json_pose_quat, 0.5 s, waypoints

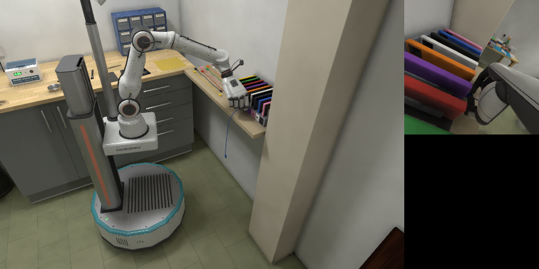R 664 -83 926, 17 2 -98, 23 -97 2, 1, tips 24 50 155, 26 81 157, 9 64 89, -15 61 79, -31 60 73. Base. Camera 232 -1282 1728, 14 78 -61, 98 -18 -1
{"arm": {"position": [0.664, -0.083, 0.926], "rotation": [0.001, -0.990, -0.114, -0.087], "gripper": 0.001, "thumb": [0.024, 0.050, 0.155], "index": [0.026, 0.081, 0.157], "middle": [0.009, 0.064, 0.089], "ring": [-0.015, 0.061, 0.079], "little": [-0.031, 0.060, 0.073]}, "base": [0.000, 0.000, 0.000]}

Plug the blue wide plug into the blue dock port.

{"arm": {"position": [0.668, -0.084, 0.924], "gripper": 0.000, "thumb": [0.025, 0.062, 0.150], "index": [0.028, 0.070, 0.152], "ring": [-0.015, 0.062, 0.079], "little": [-0.030, 0.059, 0.073]}}
